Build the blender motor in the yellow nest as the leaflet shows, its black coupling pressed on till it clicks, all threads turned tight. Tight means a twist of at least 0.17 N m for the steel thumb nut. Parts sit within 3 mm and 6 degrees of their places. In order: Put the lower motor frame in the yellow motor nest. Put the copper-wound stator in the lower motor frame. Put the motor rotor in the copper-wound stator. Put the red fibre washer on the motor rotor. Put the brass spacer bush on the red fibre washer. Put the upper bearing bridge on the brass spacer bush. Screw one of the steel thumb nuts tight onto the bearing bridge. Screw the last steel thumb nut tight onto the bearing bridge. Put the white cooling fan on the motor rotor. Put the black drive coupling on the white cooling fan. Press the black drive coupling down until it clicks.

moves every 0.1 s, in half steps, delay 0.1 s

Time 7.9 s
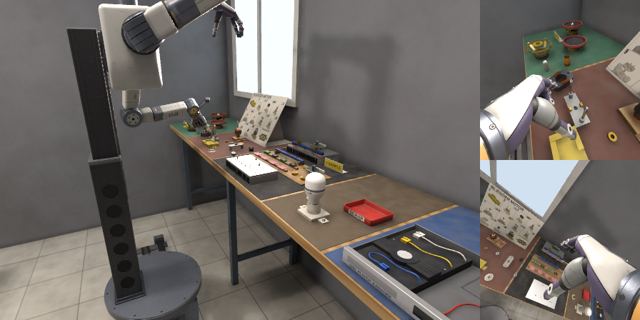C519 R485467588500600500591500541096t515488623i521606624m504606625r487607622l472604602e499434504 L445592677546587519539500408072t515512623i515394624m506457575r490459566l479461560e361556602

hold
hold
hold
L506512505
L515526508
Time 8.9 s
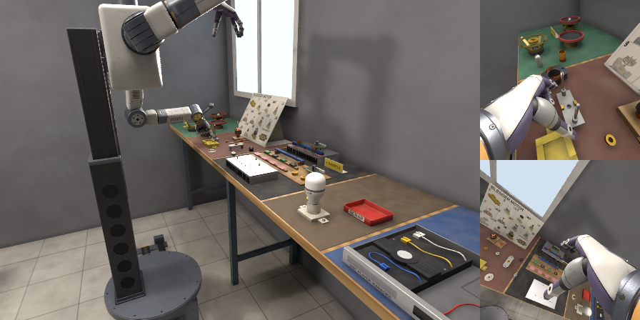C519 R485467588500600500591500541096t515488623i521606624m504606625r487607622l472604602e499434504 L450601679546586520539500408072t515512623i515394624m506457575r490459566l479461560e366557603

L512524505
L507514504
hold
hold
hold
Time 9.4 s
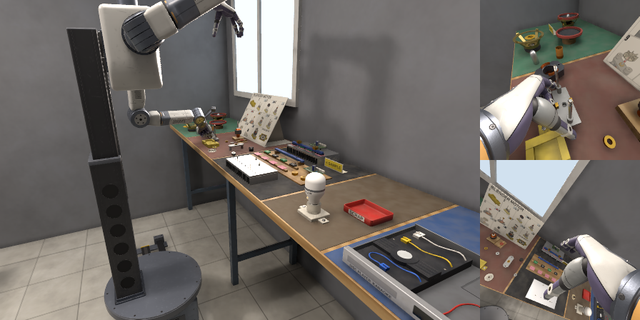C519 R485467588500600500591500541096t515488623i521606624m504606625r487607622l472604602e499434504 L453605680546586520539500408072t515512623i515394624m506457575r490459566l479461560e369557604

hold
Lt500495501i500505501
Lt500488502i500511502
Lt500492501i500508501
Lt500499500
Lt500488502i500513502m500500498r500500499l500500498
Lt501475502i501525502m500500497r500500497l500500497
Lt501464501i501534500m500500497l501500497
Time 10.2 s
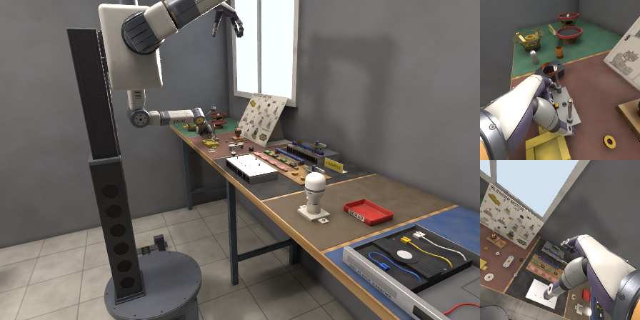C519 R485467588500600500591500541096t515488623i521606624m504606625r487607622l472604602e499434504 L452605680546586520539500408061t515506624i515403625m506457573r490460566l479461559e369557604

L500498500m500500497r500500497l501499497
L502494501t502464499i502535499m500500497r500500497
L502476501m500500497l500500498e496498507
L500456497m500500497r500500497l500500498e491496511
L497448473500498500500e475494513
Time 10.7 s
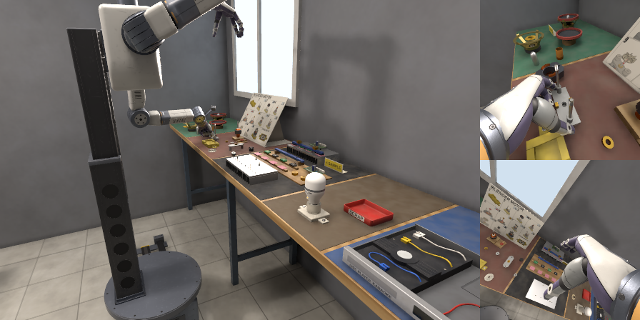C519 R485467588500600500591500541096t515488623i521606624m504606625r487607622l472604602e499434504 L453603681547586520539500408059t515504624i515403625m506456568r491460561l479460555e369557604

L493456444t502465500m500500497r499500497l500499498e469496496
L494470413e463496484
L493480396500498500500m500500497r500499498l500499498e464496471
L494492394e468496472
L492502408500498500500e472496483
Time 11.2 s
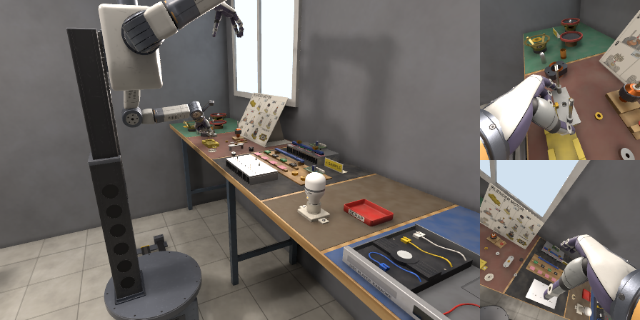C519 R485467588500600500591500541096t515488623i521606624m504606625r487607622l472604602e499434504 L451594663546586521541500409059t515504624i515404625m506456564r490459558l478459552e362556602

L494518437m500499499r499499499l500499499e481496491
L496528465e490498494
L499524486
Lr500499499
hold
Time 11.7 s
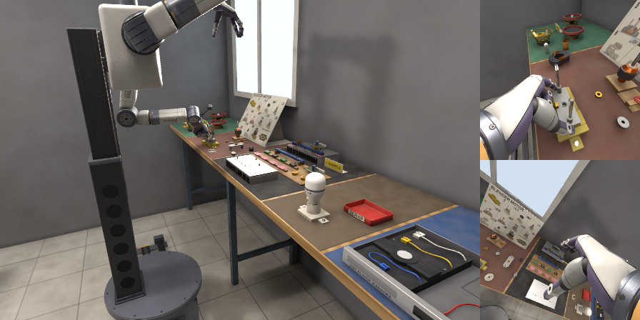C519 R485467588500600500591500541096t515488623i521606624m504606625r487607622l472604602e499434504 L450599652546586521541500409060t515504624i515404625m506455563r490458556l478458551e358555599

hold
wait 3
L498500499503498497500
hold
hold
L500502500
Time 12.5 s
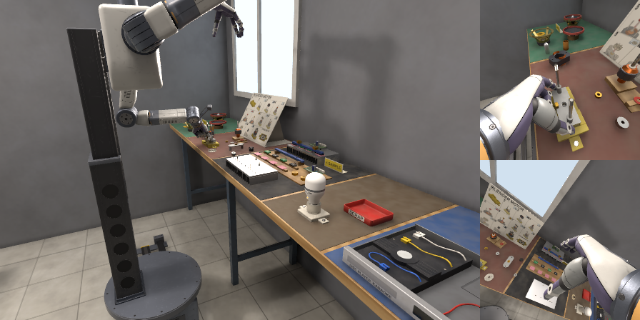C519 R485467588500600500591500541096t515488623i521606624m504606625r487607622l472604602e499434504 L450599652547586522542500409060t515504624i515404625m506455563r490457556l478458551e357555598

L500508500
L500512500
L500512500
L500510500
L500510500
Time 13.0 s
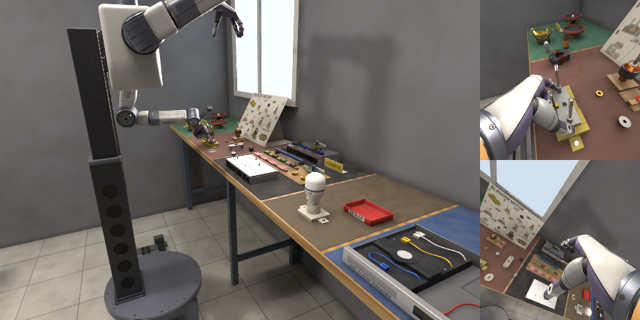C519 R485467588500600500591500541096t515488623i521606624m504606625r487607622l472604602e499434504 L450601652547586522542500409060t515504624i515404625m506455563r490457556l478458551e358555598

L498510499
L500498500500500500500
hold
hold
hold
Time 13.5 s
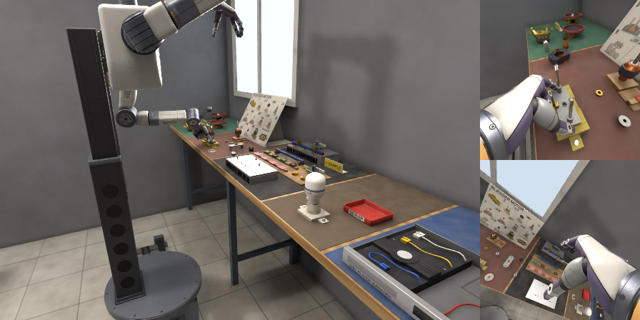C519 R485467588500600500591500541096t515488623i521606624m504606625r487607622l472604602e499434504 L450601652547585522541500409060t515504624i515404625m506455563r490457556l478458551e357555598

hold
hold
L500500500t501478502i501521502
Lt500496501i500504501
Lt500502500i500498500
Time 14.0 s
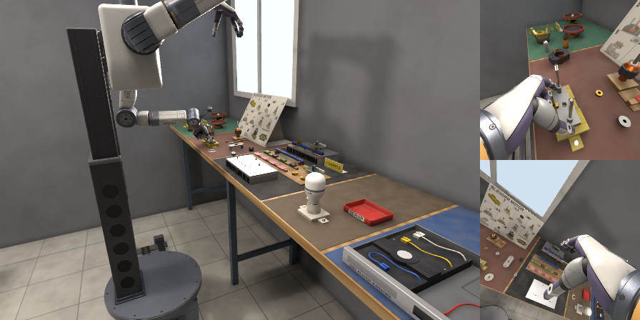C519 R485467588500600500591500541096t515488623i521606624m504606625r487607622l472604602e499434504 L450601652547585522542500409060t515504624i515403625m506455563r490457556l478458551e358555598

L498500499t500503500i500497500
Lt500506499i500493499m500500502r500501501l500501501
Li500493498m500501506r500503503
Li500496499m500502507r500502506l501502505
Lm500501507l501501503
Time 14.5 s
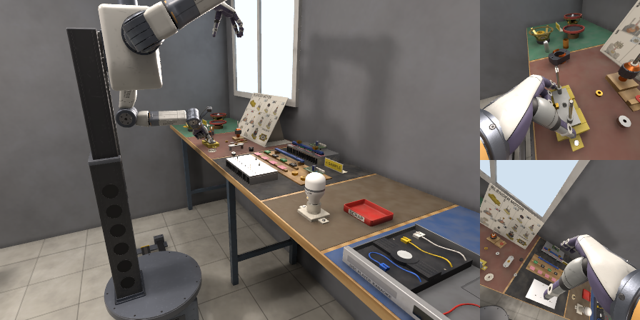C519 R485467588500600500591500541096t515488623i521606624m504606625r487607622l472604602e499434504 L450601652547585522542500409070t515511623i515396624m506456565r490459557l478459552e357555598

Lm500500505r500500503l501501506
Lr500500502
Lm500499502r500500502l500501504
Lr500500502
Lr500500502
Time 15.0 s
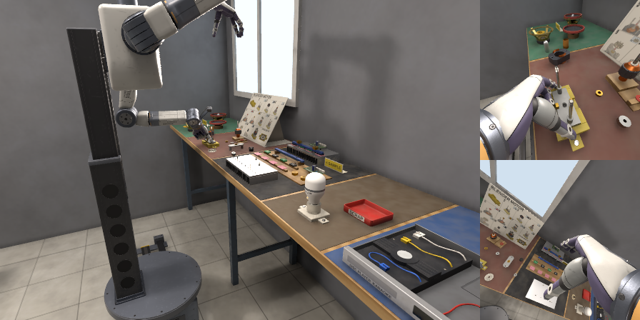C519 R485467588500600500591500541096t515488623i521606624m504606625r487607622l472604602e499434504 L450601652547585522542500409072t515512623i515394624m506456574r490460564l478461559e357555598

Lr500500502
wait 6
L494492498
L478470489
L467442487497498503500
L464418492495494512500e486496501
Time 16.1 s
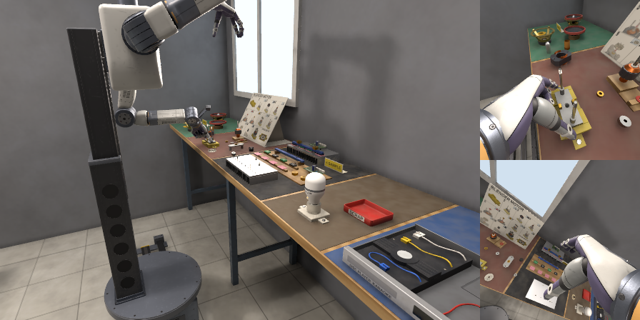C519 R485467588500600500591500541096t515488623i521606624m504606625r487607622l472604602e499434504 L448598650547585522542500409072t515512623i515394624m506456574r490460566l478461560e356555597

L472408510491490519500e520504517
L481408540489486525500e549510538
L489418570485486527500e573510559
L496438595483484528500e586504578
L500460612483484528500e591496587
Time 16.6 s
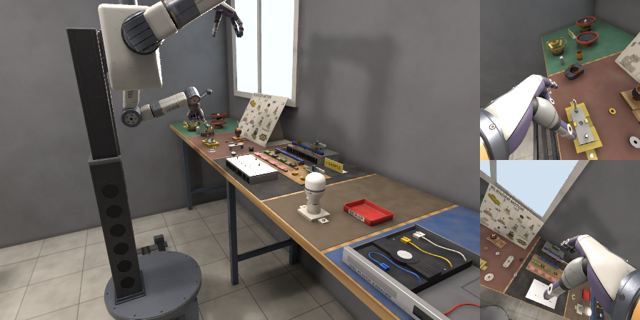C519 R485467587500600500591500541096t515488623i521606624m504606625r487607622l472604602e499434504 L441577658530594517550500413072t515512623i515394624m506456574r490460566l478461560e361556602

L504480620483484528500e591486590
L507496623482484527500e587478589
L509510620480484525500e585468585
L511522618480484525500e583460581
L510534613482484524500
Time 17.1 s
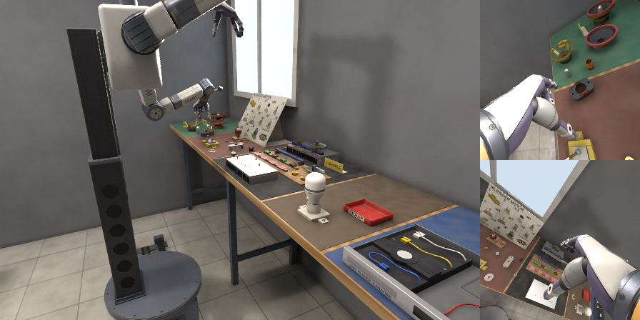C519 R485467588500600500591500541096t515488623i521606624m504606625r487607622l472604602e499434504 L442575686506600504561500421072t515512623i515394624m506456574r490460566l478461560e382552624

L510546604483486522500
L506556585483486520500
L503560561486490517500
L498558530492492512500
L498548509496496507500
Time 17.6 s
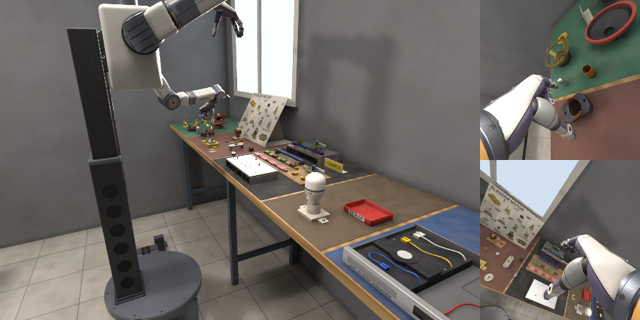C519 R485467588500600500591500541096t515488623i521606624m504606625r487607622l472604602e499434504 L443587707489599489570499428072t515512623i515394624m506456574r490460566l478461560e402541638

L498528499
L498510499
hold
hold
hold
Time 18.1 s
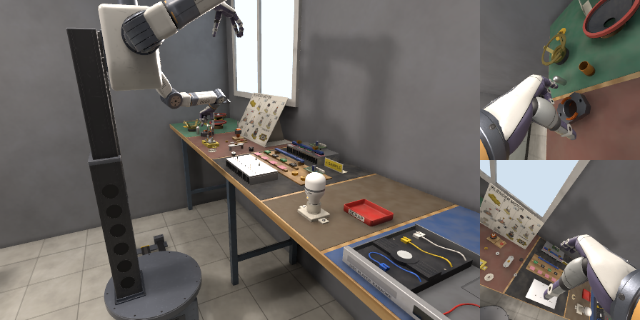C519 R485467588500600500591500541096t515488623i521606624m504606625r487607622l472604602e499434504 L442592707487598488571500429072t515512623i515394624m506456574r490460566l478461560e405539639

L501514498t500491502i500510502
L500526497t500489502
L497536495t500493501i500508501
L495536496t500497500i500505500
L495532496t500498500
L497524497t500497500
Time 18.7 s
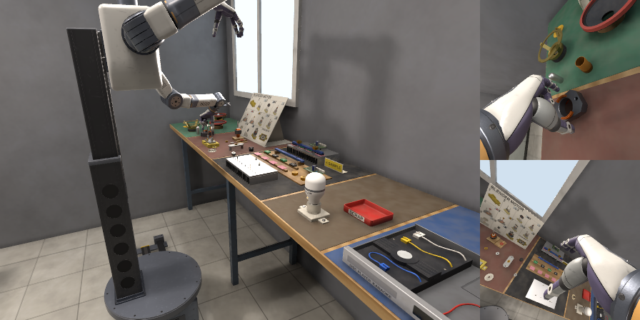C519 R485467588500600500591500541096t515488623i521606624m504606625r487607622l472604602e499434504 L442598706487598488571500429056t515502625i515406626m506456574r490460566l478461560e405540638

Lt500501500
L498504499t500494501i500508501m500500499r500500499l501500499
Lt500498500i499500500m500501500r500500501l501500500
Lt500493500i500507500m500500499r500500499l500500499
Lt501484500i501517499m500500497r500500498l500500498
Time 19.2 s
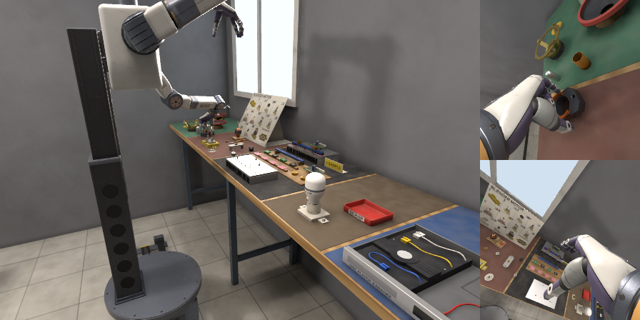C519 R485467588500600500591500541096t515488623i521606624m504606625r487607622l472604602e499434504 L441601706487598488571500429049t515498625i515412626m506456574r490460565l479461559e405540637

Lt500502499i500496499m500500501r500499500l500500501
Lr500500501l500500501
Lt500510499i500487500
Lt500504500i500496500r500500501
Lt500488500i500512500
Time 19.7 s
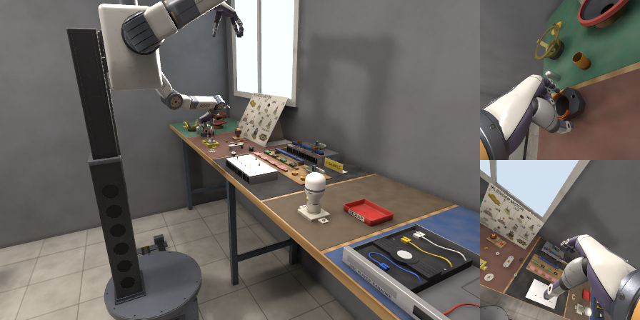C519 R485467588500600500591500541096t515488623i521606624m504606625r487607622l472604602e499434504 L441601706487598488571500429051t515498624i515407625m506457574r490460566l478461560e405540637

Lt500488500i500511500
Lt500490500i500511500
Lt500503500
Lt500503500i500505500
Lt500495500i500505500m500500499
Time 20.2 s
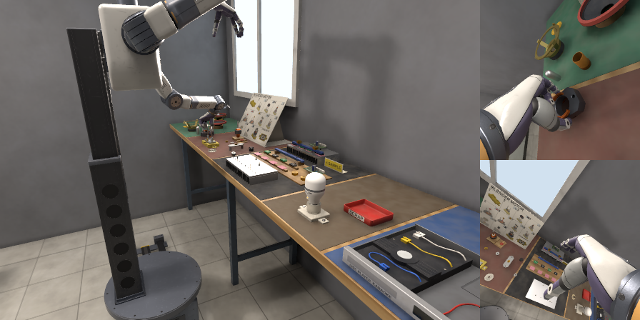C519 R485467588500600500591500541096t515488623i521606624m504606625r487607622l472604602e499434504 L442601706487598488571500429037t515490625i515419626m506457574r490460566l478461560e405540637

Lt501484498i502514498m500500497r500500497l501499498
Lt501475496i502523495
Lt502474496i503525495m500500497r500500497l501500497
Lt502472495i503527494m500500497r500500497l500500498
L500490500498504499500m500500497r500500497l500500498
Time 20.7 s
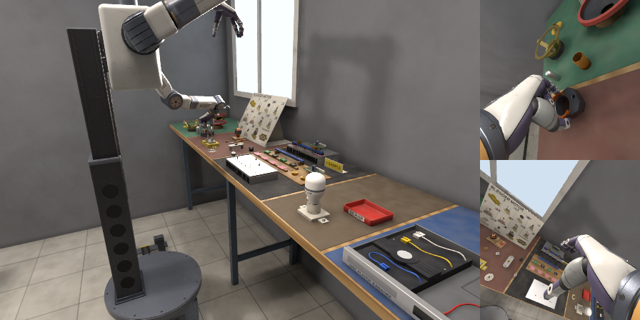C519 R485467588500600500591500541096t515488623i521606624m504606625r487607622l472604602e499434504 L441601706487598488571500429034t515488624i515421625m506457571r490460563l479461557e405540637

L501472498498512499500m500500497r500500497l500500498
L501454498501520498500t501473495m500500497r500500497l501499498
L502444494501530498500
L503442484500538500500m500500497r500499497l500499498
L504446477500542500500
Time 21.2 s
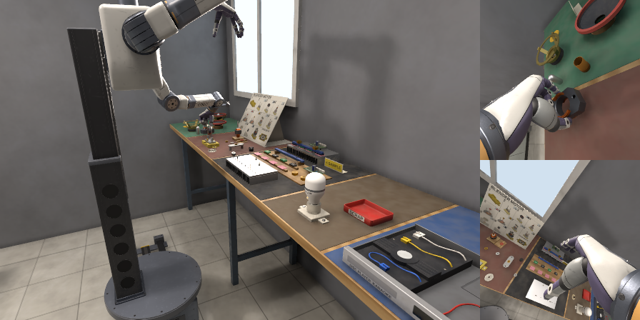C519 R485467588500600500591500541096t515488623i521606624m504606625r487607622l472604602e499434504 L442595706487599490561500421034t516488624i516421625m507456567r490460559l479460554e400542636

L504450474500542500500e442510500
L507456471500542500500m500499498r499499499l500499498e443508501
L508458467500540500500e449506501
L509462463500540500500e452506498
L509464460498540499500t502473495r500498499
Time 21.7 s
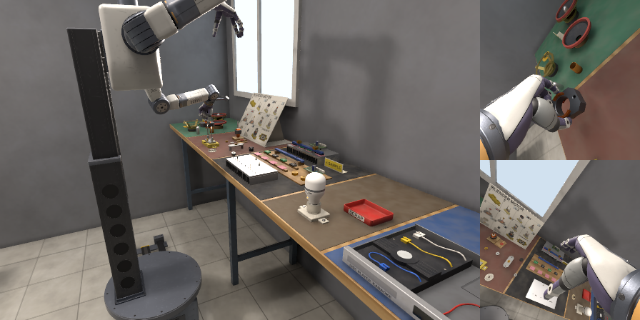C519 R485467588500600500591500541096t515488623i521606624m504606625r487607622l472604602e499434504 L443584699484599495530500405035t515488624i516421625m507456563r490459557l478458551e386545636

L508466457500542500500
L507470456500542500500
L508472454500540500500
L508474454498540499500
L510476453498540499500
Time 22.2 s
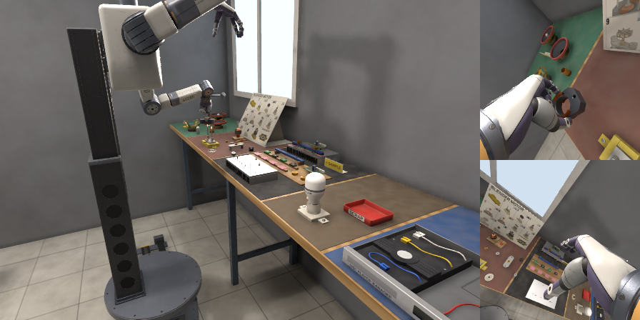C519 R485467588500600500591500541096t515488623i521606624m504606625r487607622l472604602e499434504 L445577689483598501496501400035t516488625i516421625m507455563r490457556l478458551e375546635

L508478454500540500500
L510478453500540500500
L508480451498540499500
L509482450498542499500e461484508
L508484451500542500500e464482511
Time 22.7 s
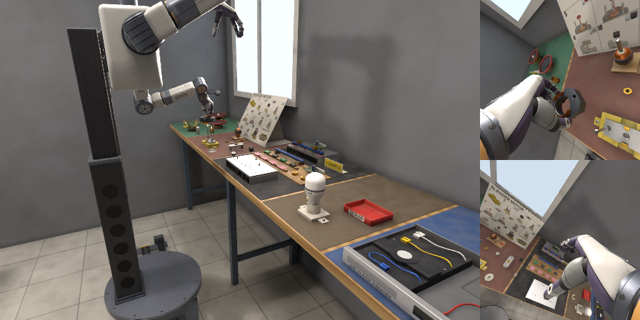C519 R485467588500600500591500541096t515488623i521606624m504606625r487607622l472604602e499434504 L447572678484599507463500407035t516488625i516421625m507455563r490457556l478458551e366544635

L509484450500542500500e467484511
L508486448497540500500e469486508
L508488448498540499500e471484509
L509490450500540500500
L508494448500540500500
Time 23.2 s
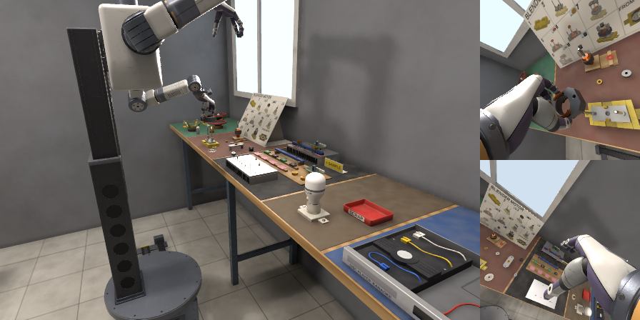C519 R485467588500600500591500541096t515488623i521606624m504606625r487607622l472604602e499434504 L449569666487599511433500426035t516488625i516421625m507455563r490457556l478458551e358541637

L508494451498540499500
L508498448498542499500
L507506458500536500500
L505520470500528500500
L503524484500516500500
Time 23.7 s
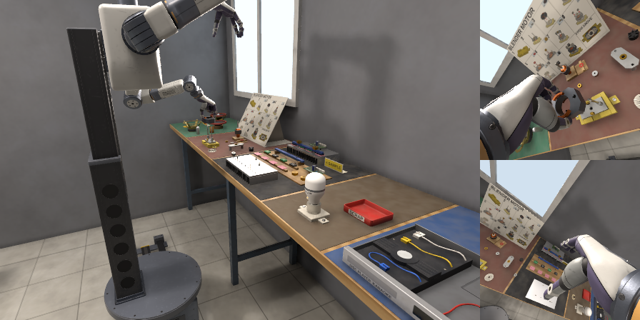C519 R485467588500600500591500541096t515488623i521606624m504606625r487607622l472604602e499434504 L451570654492598515412500452035t516488625i516421625m507455563r490457556l478458551e352537640

L501514493498508499500
hold
hold
hold
hold
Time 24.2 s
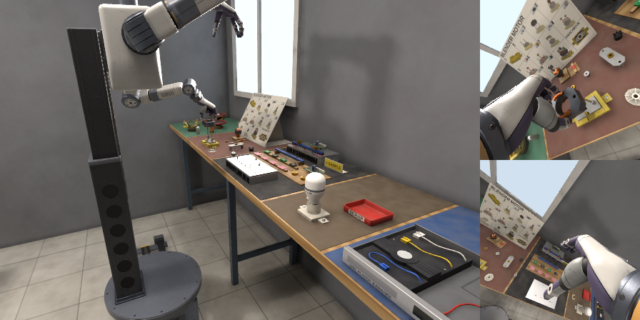C519 R485467588500600500591500541096t515488623i521606624m504606625r487607622l472604602e499434504 L452573652493599516409500459035t516488625i516421625m507455563r490457556l478458551e350536640

L502496501498498499500
L503498503495498496500
hold
hold
L498504499
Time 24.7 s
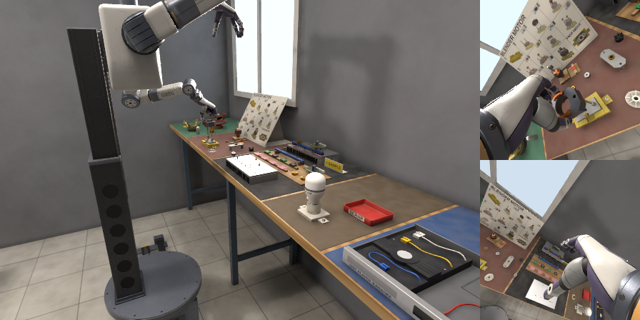C519 R485467588500600500591500541096t515488623i521606624m504606625r487607622l472604602e499434504 L452574653495599513409501458035t516488625i516421625m507455563r490457556l478458551e350536639

L498514499
L498528499
L500536500
L498544499
L498546499
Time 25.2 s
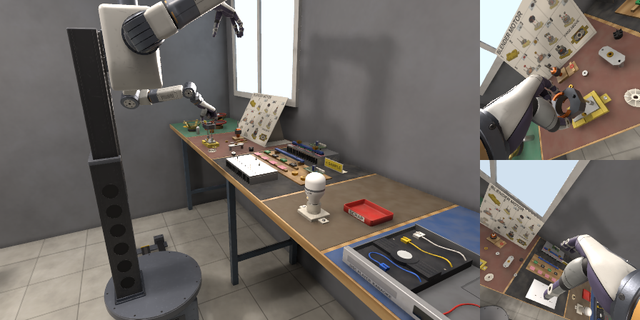C519 R485467588500600500591500541096t515488623i521606624m504606625r487607622l472604602e499434504 L452579653495599513409501458035t516488625i516421625m507455563r490457556l478458551e350537638

L500542497
L500534500
L500526500
L498518499
L501506498
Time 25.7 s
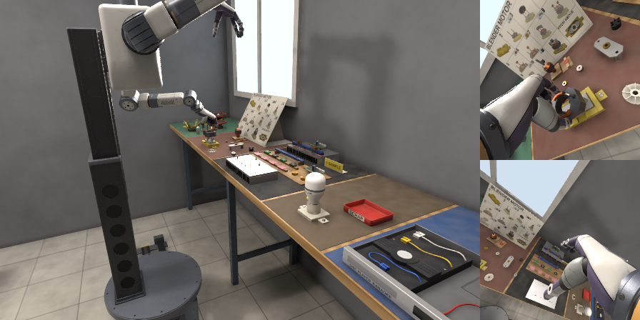C519 R485467588500600500591500541096t515488623i521606624m504606625r487607622l472604602e499434504 L452589653495599513409501458035t516488625i516421625m507455563r490457556l478458551e349540634

hold
hold
hold
L500502500t502479497i501521496
Lt501493499i500507499
Lt500501500i500499500
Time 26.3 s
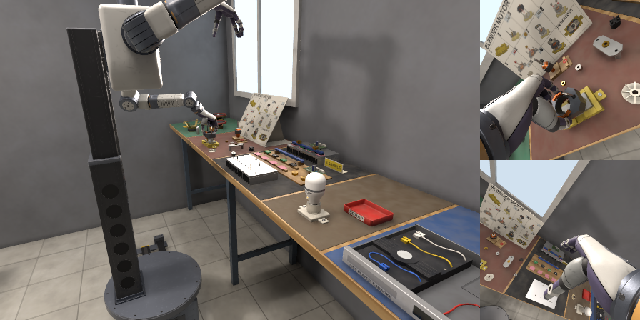C519 R485467588500600500591500541096t515488623i521606624m504606625r487607622l472604602e499434504 L452590653495599513409501458035t516488625i516421625m507455563r490457556l478458551e349540634

L498500499t500503500i501497500
Lt500505500i501495500
Lt499508500i500490500m500501505r500502504l500502504
Lt499505500i499492500m500502507r500501503l500501503
Li499496500m500501507r500502506l501502505
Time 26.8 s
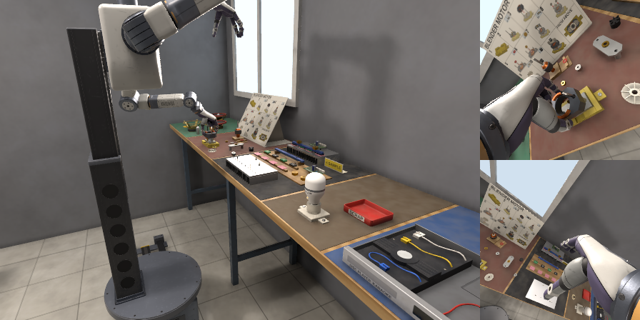C519 R485467588500600500591500541096t515488623i521606624m504606625r487607622l472604602e499434504 L452590653495599513409501458044t516494624i516414626m507456564r490457557l478459552e349540633

Lt500499500m500500506r500501504
Lr500500504l500500502
Lm500499503r500500502l500500502
Lr500500502
L500494500r500500502l500500502
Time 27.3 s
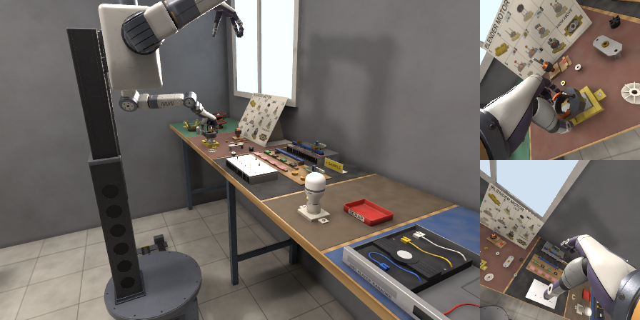C519 R485467588500600500591500541096t515488623i521606624m504606625r487607622l472604602e499434504 L452590653495599513409501458047t515496624i515410625m507457573r490459563l478460557e349540633

L500470500r500500502
L503440503500504500500l501500502
L515426513494514498500r500501501
L531430525487526497500
L551448539484534497500
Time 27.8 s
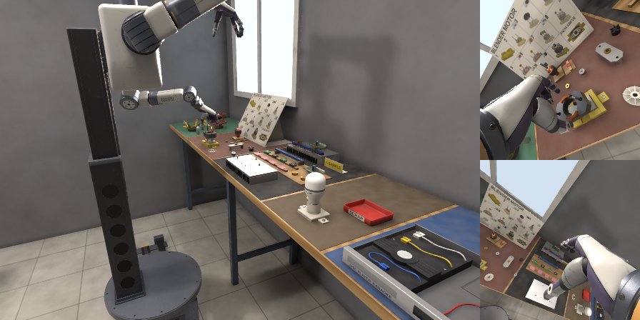C519 R485467587500600500591500541096t515488623i521606624m504606625r487607622l472604602e499434504 L453581653496599513408501462048t515496624i515410626m507456574r490459566l479461560e350537638

L567466548483538495500
L575484555481538497500
L576492556481538497500
L578500557483536498500
L577508554483536498500
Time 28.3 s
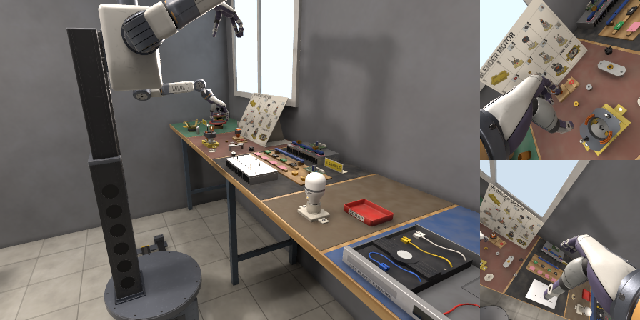C519 R485467588500600500591500541096t515488623i521606624m504606625r487607622l472604602e499434504 L468573664499600499400499491048t515496624i515410626m507456574r490460566l479461560e363527654

L579514553482538500500
L577520552483538501500
L571522546485534502500
L561526540487530502500
L544530528490524502500
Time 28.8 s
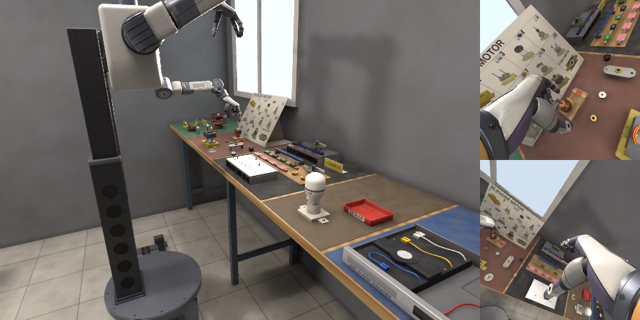C519 R485467588500600500591500541096t515488623i521606624m504606625r487607622l472604602e499434504 L487577676496599485403499522048t515496624i515410626m507456574r490460566l479461560e393526656

L527538515494518500500
L510536504499510502500
L502522501
hold
hold
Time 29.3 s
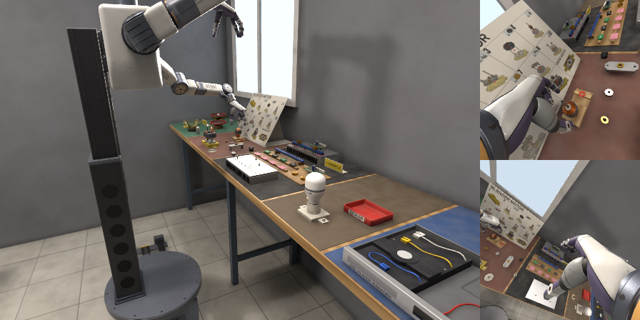C519 R485467588500600500591500541096t515488623i521606624m504606625r487607622l472604602e499434504 L494584679493598481407500535048t515496624i515410626m507456574r490460566l479461560e413521653

hold
hold
L500514497t500496500i500505500
L498528496
L498536493t500496500i500504500
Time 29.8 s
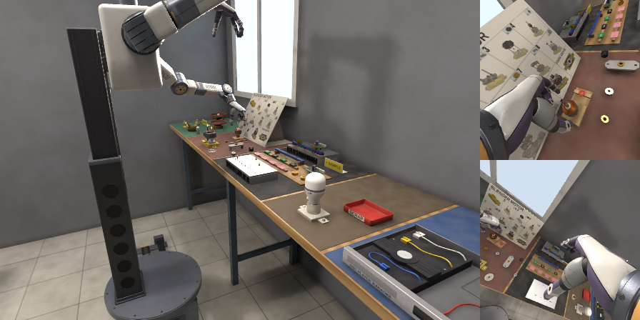C519 R485467588500600500591500541096t515488623i521606624m504606625r487607622l472604602e499434504 L494585679493598481406500535044t515494624i515413626m507456574r490460566l479461560e412521652

L498536493i500502500
L497530495t500488500i500512500m500500498r500500498l500500498
L497522495t500496500i500505500m500501500r500500499l500500499
L498512496t501485498i501514498m500500498r500499498l500500498
Lt500505500i500494500m500500501r500500501l500500501
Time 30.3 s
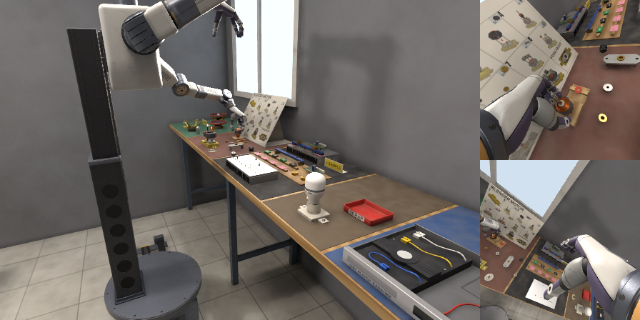C519 R485467588500600500591500541096t515488623i521606624m504606625r487607622l472604602e499434504 L493593678493598481406500535030t515485625i515423626m507457573r490460565l479461559e415523650

hold
Li499490500
Li500497500
hold
hold
